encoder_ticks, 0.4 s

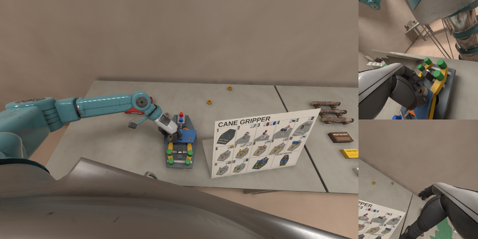R joints 94 70 -44 112 82 -103 36, 426 -363 1298, 0 0 -100, 100 0 0, 96, tips 15 -12 123, 21 106 124, 4 106 125. L joints 48 48 -73 104 91 -52 -58, 352 124 871, -1 -7 -100, 13 99 -7, 22, tips 15 -27 124, 24 -64 125, 6 -64 125. Torso joints 384. Base. Head 15 57. Camera 111 18 1426, 52 14 -84, 26 -97 0
3112,2841,1543,3322,2983,871,2462,96,15,-12,123,21,106,124,4,106,125,2594,2591,1213,3227,3079,1456,1390,22,15,-27,124,24,-64,125,6,-64,125,384,0,0,2048,2220,2701

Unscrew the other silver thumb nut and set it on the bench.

3113,2841,1543,3323,2983,870,2462,96,15,-12,123,21,106,124,4,106,125,2250,2580,1486,3439,2450,1469,2123,7,17,-44,119,23,-56,123,6,-54,121,383,0,0,2048,2219,2700
